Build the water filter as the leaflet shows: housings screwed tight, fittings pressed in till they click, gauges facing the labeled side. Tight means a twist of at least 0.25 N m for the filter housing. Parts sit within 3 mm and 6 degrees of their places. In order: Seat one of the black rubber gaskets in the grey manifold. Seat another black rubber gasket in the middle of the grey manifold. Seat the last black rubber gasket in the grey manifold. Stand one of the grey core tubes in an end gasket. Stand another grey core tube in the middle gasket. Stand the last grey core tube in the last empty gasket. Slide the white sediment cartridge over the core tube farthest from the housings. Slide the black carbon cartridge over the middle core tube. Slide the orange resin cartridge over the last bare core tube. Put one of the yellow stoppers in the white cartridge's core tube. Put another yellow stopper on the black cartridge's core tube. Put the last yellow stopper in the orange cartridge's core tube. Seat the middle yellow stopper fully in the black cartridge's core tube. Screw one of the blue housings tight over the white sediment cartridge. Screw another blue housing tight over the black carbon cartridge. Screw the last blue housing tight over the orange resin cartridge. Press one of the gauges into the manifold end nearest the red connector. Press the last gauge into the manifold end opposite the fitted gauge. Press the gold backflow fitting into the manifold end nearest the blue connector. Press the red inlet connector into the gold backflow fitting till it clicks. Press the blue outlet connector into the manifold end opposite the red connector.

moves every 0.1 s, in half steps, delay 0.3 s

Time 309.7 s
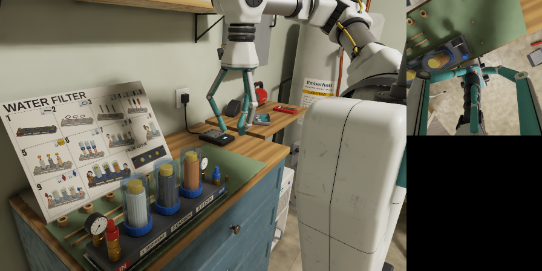C521 R523558406500600500600500497040t500474699i523513700m477513699e596490455

hold
hold
hold
hold
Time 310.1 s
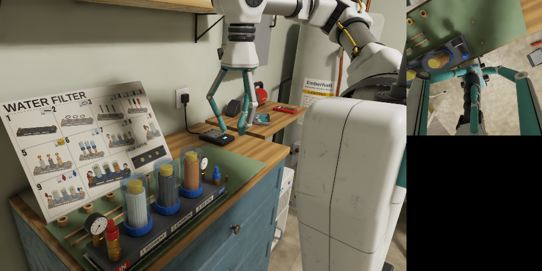C521 R523558406500600500600500497040t500474699i523513700m477513699e596490455

done
